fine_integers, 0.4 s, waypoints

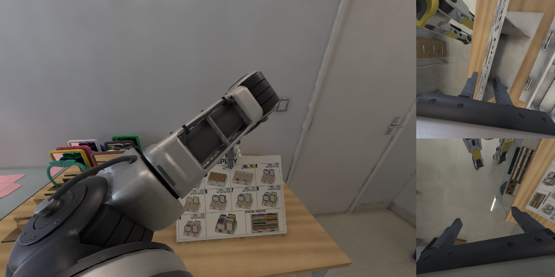R 323 -109 404, 0 0 -100, 0 100 0, 110. L 421 400 241, -26 -43 -87, 44 74 -50, 35. Base. Head 55 25. Camera 93 76 562, 52 74 -42, 82 -57 0
32330,-10945,40410,0,31412,30,11000,42148,40041,24094,-7745,-28004,7511,3502,0,0,0,9611,4361

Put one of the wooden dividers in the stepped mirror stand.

32342,-10972,40410,3,31411,35,11000,42124,40019,24321,-7746,-28003,7507,0,-5,0,0,9604,4361
